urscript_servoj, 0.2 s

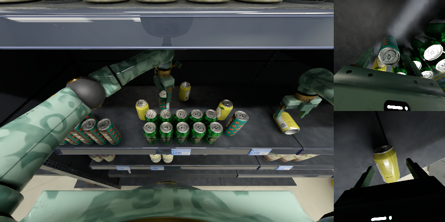R joints 66 60 -68 49 100 -106 -150, 439 -631 69, -12 -22 -97, -11 -97 24, 90. L joints 78 2 -71 60 113 -123 33, 520 13 142, 0 0 -100, -90 -44 0, 83. Torso joints 691. Base. Head 0 50. Camera 88 0 525, 64 0 -77, 0 -100 0
servoj([1.1561, 1.0409, -1.1901, 0.8630, 1.7425, -1.8470, -2.6198]) # right
rq_move(46) # right
servoj([1.3567, 0.0412, -1.2449, 1.0414, 1.9660, -2.1447, 0.5707]) # left
rq_move(63) # left
set_torso([0.691])
set_base([0.000, 0.000, 0.0000])
set_head([0.0005, 0.8729])

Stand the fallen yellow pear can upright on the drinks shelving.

servoj([1.1453, 1.0155, -1.2601, 0.8110, 1.7357, -1.7416, -2.6682]) # right
servoj([1.3072, 0.0404, -1.2401, 1.0329, 1.8935, -2.0894, 0.5056]) # left
set_base([0.000, 0.000, -0.0002])
set_head([-0.0015, 0.8721])
